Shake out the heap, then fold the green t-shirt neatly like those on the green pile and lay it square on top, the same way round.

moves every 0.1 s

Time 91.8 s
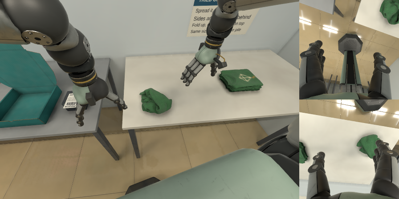C550 R556589359499600500405499470126t500425645i523574647m500574647r477574647e598493298 L458588309499600499595501530126t500576645i523426647m500426647r477426647e397496269 E482550

R499499498 L499499499
B502498499
B507491495
L500500499 B514482490
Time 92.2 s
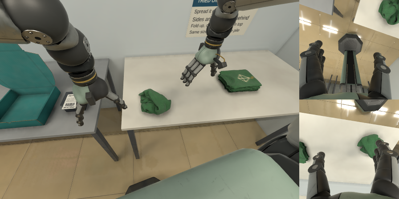C550 R557588359500600501405500470126t500425645i523574647m500574647r477574647e598493299 L458588310500600499595501530126t500576645i523426647m500426647r477426647e397496269 E482550

B522472485
B528465481
R504502503 B533458478
B537453475
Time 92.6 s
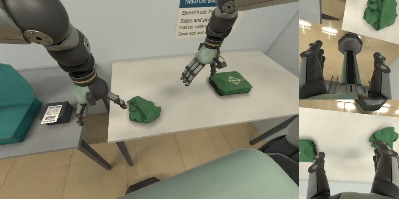C550 R557589359499600500405500470126t500425645i523574647m500574647r477574647e596493297 L458588309499600499595501530126t500576645i523426647m500426647r477426647e395496266 E482550

B540449472
B540448472
B540448472
B538450473
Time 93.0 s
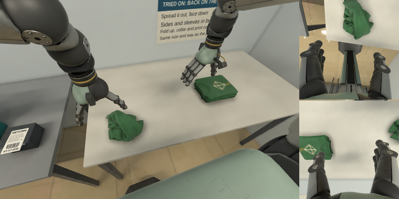C550 R556589358499600500405499470126t500425645i523574647m500574647r477574647e595493296 L458588309499600499595501530126t500576645i523426647m500426647r477426647e394496265 E482550

B535454475
B532458477
B528465481
B522473485
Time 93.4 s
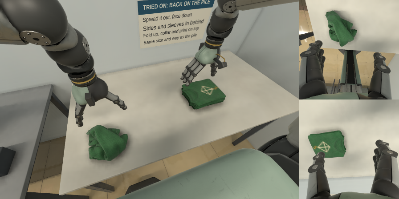C550 R556589358499600500405499470126t500425645i523574647m500574647r477574647e596493296 L457588308499600499595501530126t500576645i523426647m500426647r477426647e394496266 E482550

B515482489
B507491494
hold
hold
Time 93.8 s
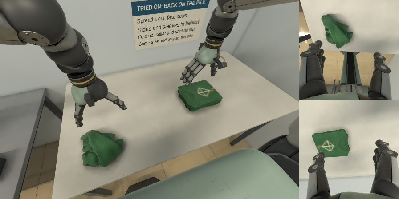C550 R556588358499600500405499470126t500425645i523574647m500574647r477574647e598493297 L457588308499600499595501530126t500576645i523426647m500426647r477426647e396496268 E482550

hold
hold
hold
hold
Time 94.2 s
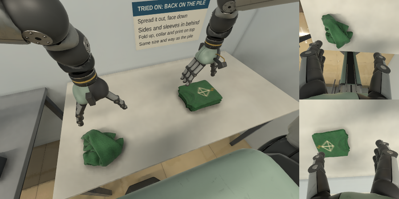C550 R556589359499600500405499470126t500425645i523574647m500574647r477574647e598493298 L458588309499600499595501530126t500576645i523426647m500426647r477426647e397496269 E482550

hold
hold
hold
L498500499
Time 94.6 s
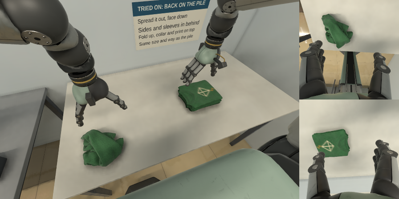C550 R556589359499600500405499470126t500425645i523574647m500574647r477574647e598493298 L458588309499600499595501530126t500576645i523426647m500426647r477426647e397496269 E482550

L492505500500498500500t500496500i500504500m500504500r500504500
L484511501500496500500t500493500i500507500m500507500r500507500
L475518502500493500500t500490500i500510500m500510500r500510500
L468522503501491500500t500489500i500511500m500511500r500511500
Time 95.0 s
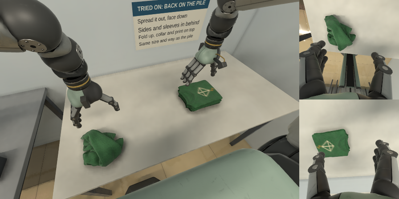C550 R556589358499600500405499470126t500425645i523574647m500574647r477574647e598493298 L450594310499600499593501537115t500568645i523435647m500435647r477435647e392499268 E482550

L464525502501491500500t500490500i500511500m500511500r500511500
L464525503500491500500t500492500i500504500m500504500r500504500
L465525503500490500500t500494500i500504500m500504500r500504500
L466525503501490500500t500502500i500501500m500501500r500501500
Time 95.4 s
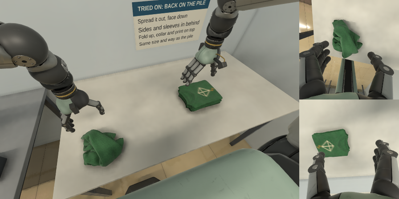C550 R556589358499600500405499470126t500425645i523574647m500574647r477574647e598493298 L435605312500600499586501550099t500559646i523442647m500442647r477442647e383508266 E482550

L465525503501491500500t500492502i500508501m500508501r500508501e483515492
L465525503500491500500t500502499i500502500m500502500r500502500
L465524504501490500500t500498499
L466524504501491500500t500495500i500502500m500502500r500502500
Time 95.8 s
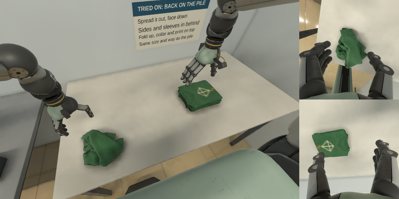C550 R556589358499600500405499470126t500425645i523574647m500574647r477574647e599493298 L420616315500600500579500562095t500558646i523445647m500445647r477445647e375515262 E482550

L472519503501493500500t500483500i500508500m500508500r500508500
L480514501500495500500t500500499i500499500m500499500r500499500
L491506500500497501500t500503499
hold
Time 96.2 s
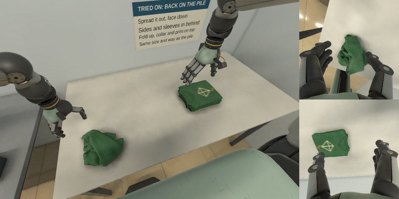C550 R557589358499600500405499470126t500425645i523574647m500574647r477574647e599493298 L413622316500600500574500567090t500554645i523446647m500446647r477446647e372520260 E482550

hold
L500499499
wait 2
L500499498
hold
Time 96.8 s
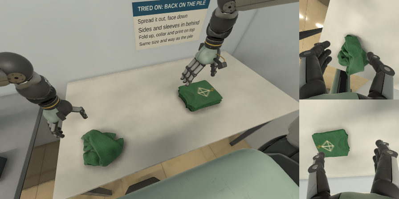C550 R557589358499600500405499470126t500425645i523574647m500574647r477574647e599493298 L413621316500600500574500567094t500557645i523445647m500445647r477445647e372519260 E482550

hold
hold
L500505499
L500512499
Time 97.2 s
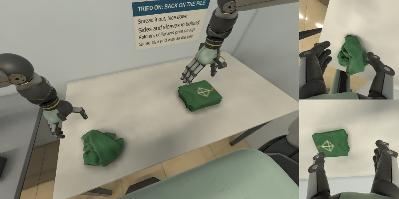C550 R556589358499600500405499470126t500425645i523574647m500574647r477574647e598493298 L413623315500600500574500567094t500557645i523445647m500445647r477445647e372520261 E482550

L501519498
L502525498
L502527499501500499500
L502527499e501513508
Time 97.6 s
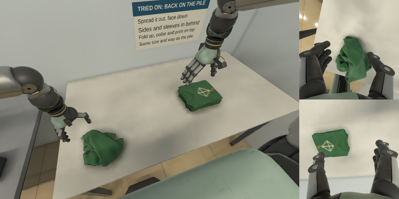C550 R556589358499600500405499470126t500425645i523574647m500574647r477574647e599493298 L413634315501600500574500567094t500557645i523445647m500445647r477445647e371526263 E482550

L502527498
L502527498
L501527499e500522508
L501526499e498526506
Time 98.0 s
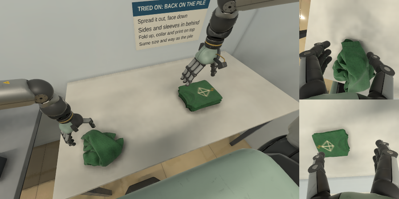C550 R556589358499600500405499470126t500425645i523574647m500574647r477574647e599493298 L414644315501600500574500567094t500557645i523445647m500445647r477445647e372532267 E482550

L501521498
L501514498
L501507499
hold
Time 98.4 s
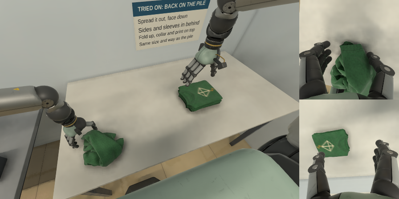C550 R557589358499600500405499470126t500425645i523574647m500574647r477574647e599493298 L415652315501600500574499567094t500557645i523445647m500445647r477445647e372539268 E482550

hold
Lt500497500
Lt500493500i500503500m500503500r500503500
Lt500494500
Lt500496500i500503500m500503500r500503500
Li500504500m500504500r500504500
hold
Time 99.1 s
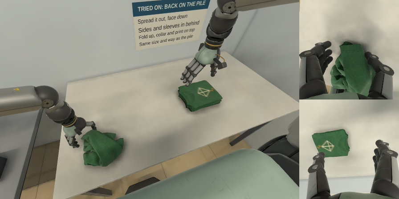C550 R556589358499600500405499470126t500425645i523574647m500574647r477574647e599493298 L415652315501600500574499567085t500551645i523448647m500448647r477448647e372539268 E482550

Li500504500m500504500r500504500
Lt500498500i500504500m500504500r500504500
Li500504500m500504500r500504500
Lt500497500i500504500m500504500r500504500
Lt500497500i500504500m500504500r500504500
Lt500497500i500504500m500504500r500504500
Lt500497500i500504500m500504500r500504500
Lt500497500i500504500m500504500r500504500
